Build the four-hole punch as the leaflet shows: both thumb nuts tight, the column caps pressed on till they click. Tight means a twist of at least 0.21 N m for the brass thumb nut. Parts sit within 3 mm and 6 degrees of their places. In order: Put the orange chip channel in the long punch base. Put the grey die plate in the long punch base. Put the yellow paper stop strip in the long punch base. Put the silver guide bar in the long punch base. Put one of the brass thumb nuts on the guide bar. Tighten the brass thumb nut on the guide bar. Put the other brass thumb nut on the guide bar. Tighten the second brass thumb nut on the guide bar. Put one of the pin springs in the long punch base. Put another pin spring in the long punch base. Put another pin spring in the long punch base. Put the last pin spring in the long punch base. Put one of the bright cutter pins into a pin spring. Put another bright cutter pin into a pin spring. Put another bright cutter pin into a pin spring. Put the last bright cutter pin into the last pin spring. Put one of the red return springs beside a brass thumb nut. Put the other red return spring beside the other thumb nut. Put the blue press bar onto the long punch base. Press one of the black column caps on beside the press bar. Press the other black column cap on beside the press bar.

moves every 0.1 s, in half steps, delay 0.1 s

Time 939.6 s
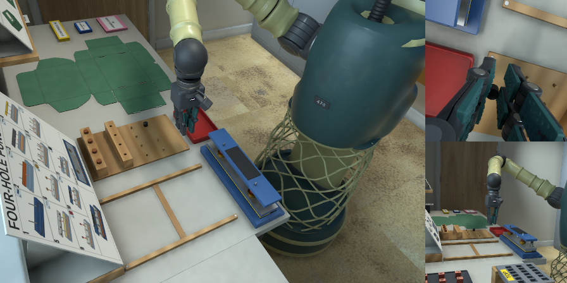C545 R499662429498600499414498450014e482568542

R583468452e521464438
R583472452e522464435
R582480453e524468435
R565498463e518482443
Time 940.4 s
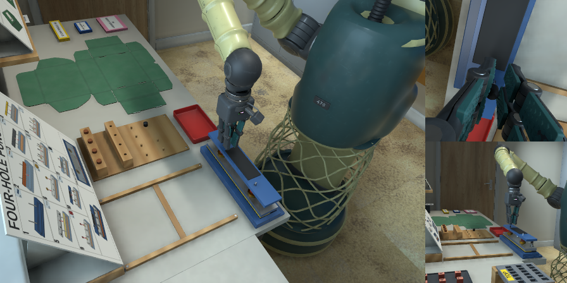C545 R528656413499600499414499449014e490556518

R500500500
hold
hold
R500500498
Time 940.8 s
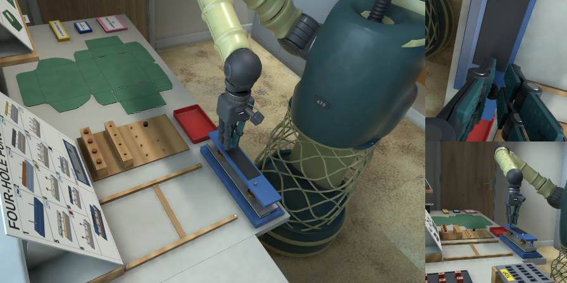C545 R528656413499600499414499449014e490556518

hold
hold
hold
R500506500
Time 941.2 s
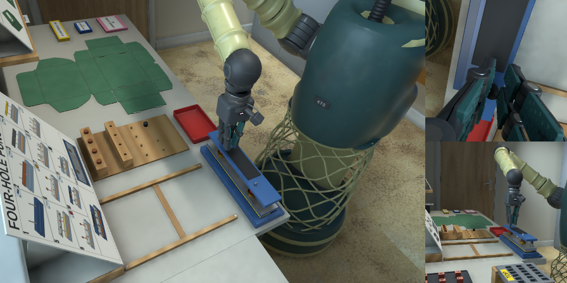C545 R528656412499600499414499449014e490556517

R500514500
R500516500
R500514500
R500514500
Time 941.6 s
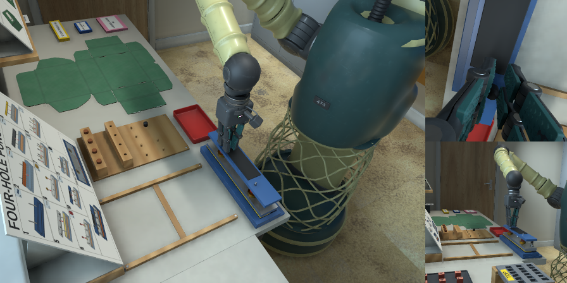C545 R528659412500600499414499450014e490557517

R500514500
R500512500
R500514498
R500516498
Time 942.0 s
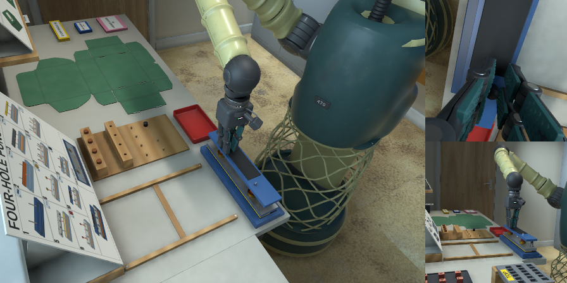C545 R528660413499600499414499450014e490557516

hold
hold
hold
R498506498e493510506
R498498498
